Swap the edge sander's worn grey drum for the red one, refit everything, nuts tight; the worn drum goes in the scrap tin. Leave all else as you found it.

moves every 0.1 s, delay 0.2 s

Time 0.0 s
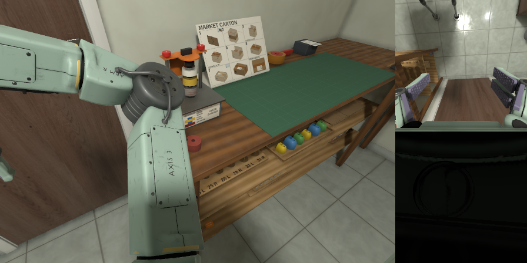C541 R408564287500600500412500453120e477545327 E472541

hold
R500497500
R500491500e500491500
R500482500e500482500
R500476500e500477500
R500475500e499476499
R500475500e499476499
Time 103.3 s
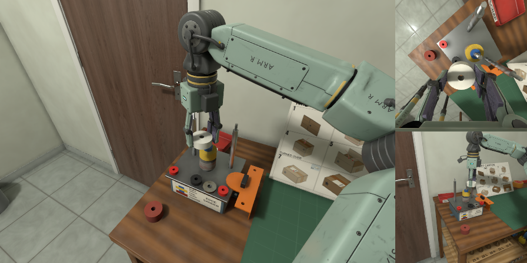C535 R500576346500600500592499540053e568538294 E522535

R488552470499527501500e511525503
R489555475499524500500e511528506
R490557480500520500500e507523506
R493557484500516500500
R496555488500512501500
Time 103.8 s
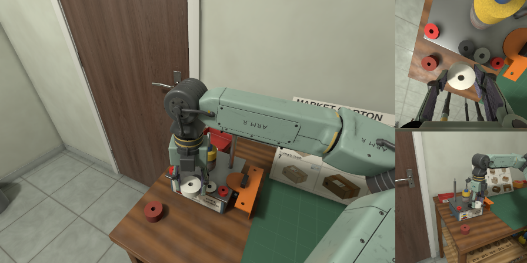C535 R493604331501600500600499492053e574549293 E522535

R497546494500508501500
R498536497500505500500
R500523499
R500513499
R500505500
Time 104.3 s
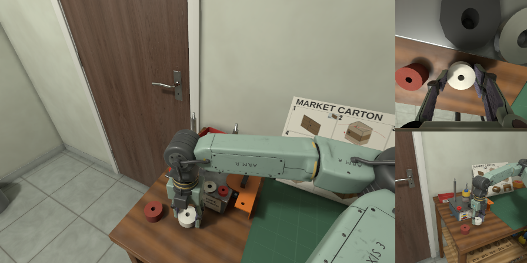C535 R491629326500600500597500475053e575557296 E522535

hold
hold
R500501500500500500514
hold
hold
hold
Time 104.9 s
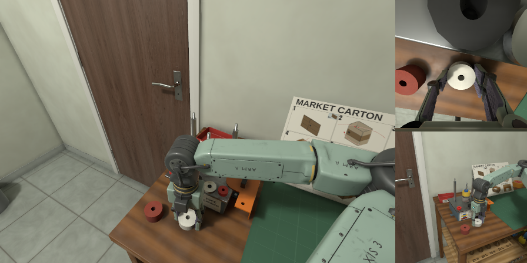C535 R491631326500600500597500475054e576558297 E522535

hold
hold
R500496501
R500490501
R501478501
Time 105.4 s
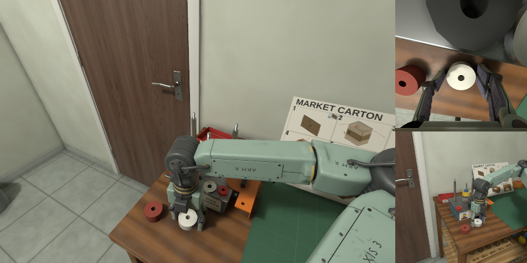C535 R491631326500600500597500475068e576558297 E522535

R502465503
R504454507500500500474e500485492
R506445514e498484493
R509444521e495483496
R512446529
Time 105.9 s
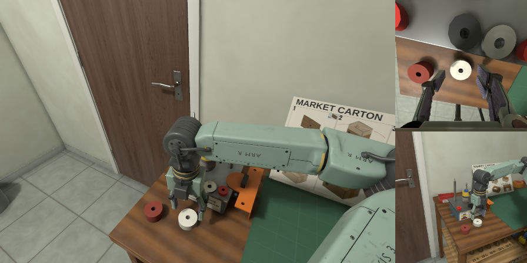C535 R492616328500600500597500475067e576552294 E522535

R515451537
R518458543
R520467544
R519475542
R515490533
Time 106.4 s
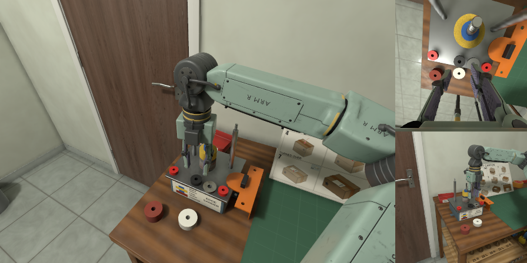C535 R499589344500600500597500475042e572544294 E522535

R511507524
R507517515
R503519508
R501513502501500500481
R500506500
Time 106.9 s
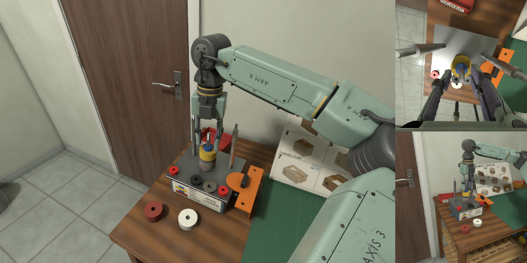C535 R505586360500600499597500475042e568545298 E522535

hold
hold
hold
hold
hold
